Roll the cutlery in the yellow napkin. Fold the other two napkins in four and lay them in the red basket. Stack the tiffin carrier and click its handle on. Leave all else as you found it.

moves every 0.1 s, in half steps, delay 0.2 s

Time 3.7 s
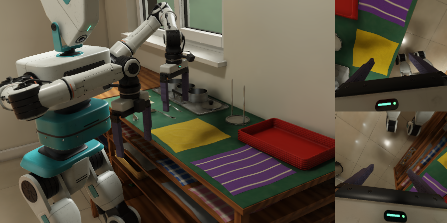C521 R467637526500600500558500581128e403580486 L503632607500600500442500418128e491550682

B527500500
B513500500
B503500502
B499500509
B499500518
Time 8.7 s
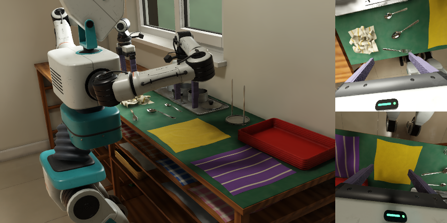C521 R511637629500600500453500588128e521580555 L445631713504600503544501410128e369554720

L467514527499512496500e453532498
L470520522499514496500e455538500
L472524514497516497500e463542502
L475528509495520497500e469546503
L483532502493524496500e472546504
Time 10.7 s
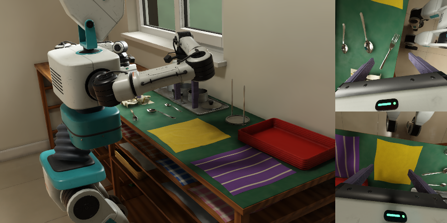C521 R511637629500600500453500588128e521580555 L443657703508598484429495429128e363597730

L510504492510536500500e533490509
L509504496510532500500e531488509
L506502499510528500500e527488506
L504500501510526502500
Re500502500 L504500501510522502500e522484503
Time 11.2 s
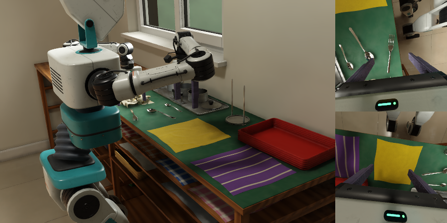C521 R511638629500600500453500588128e521579555 L446659701503600491409499458128e373595733

L503500503508518502500
L501498504506514501500
L499500504506510501500e513490499
L500500502504506501500
hold
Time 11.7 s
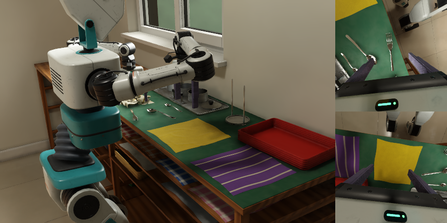C521 R511637629500600500453500588128e521580555 L447659702500600499403500475128e378592734

L500500500
hold
hold
L500506500500500500487
L500514500500500500462
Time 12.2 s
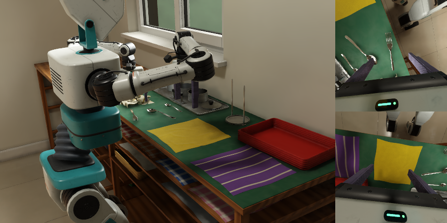C521 R511637629500600500453500588128e521580555 L447659702500600500403500476128e379591734

L502522500
L502528498500500500460
L500530500
L500530500500500500460
L500532500500500500460
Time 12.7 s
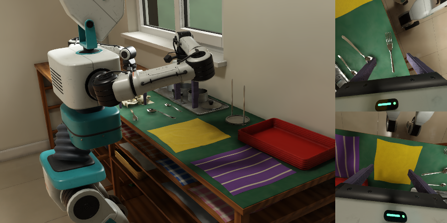C521 R511637629500600500453500588128e521580555 L447664702500600500403500476102e380592734

L500532500500500500461
L500528500
L500524500500500500496
L500518500
L500510500
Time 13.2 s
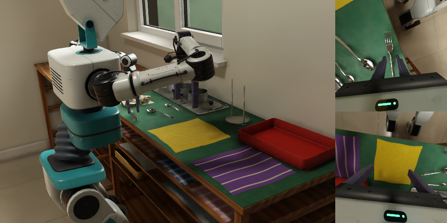C521 R511637629500600500453500588128e521580555 L447673702500600500403500476030e380594734

L500506500
L500502500
hold
hold
L500502500
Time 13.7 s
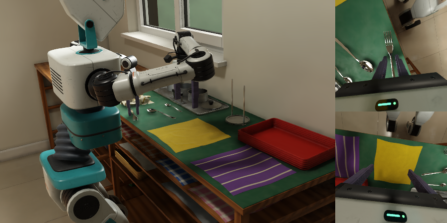C521 R511637629500600500453500588128e521580555 L447675702500600500403500476030e381595734

L500506500
L500508500
L500508500
L500508500
L500508500
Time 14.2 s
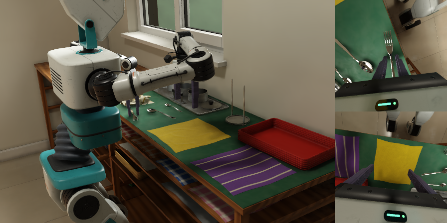C521 R511637629500600500453500588128e521580555 L447676702500600500403500476030e381596734

L500508500
L498508500
L498510500
L500500500500500500500
hold
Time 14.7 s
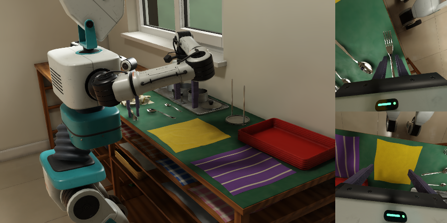C521 R511637628500600500453500588128e521580555 L447677702500600500403500476030e381596734

hold
hold
hold
hold
L498500500500500500494
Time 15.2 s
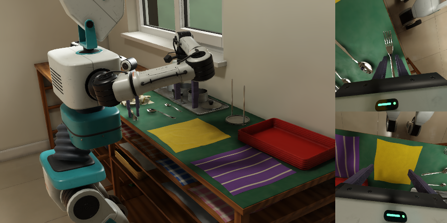C521 R511637629500600500453500588128e521580555 L447677702500600500403500476030e381596734

L498498500
L500498500
hold
hold
L500500500500500500494
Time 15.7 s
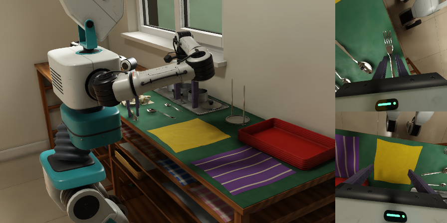C521 R511637629500600500453500588128e521580555 L447677702500600500403500476025e381596734

hold
L500500500500500500494
hold
L500500500500500500496
hold
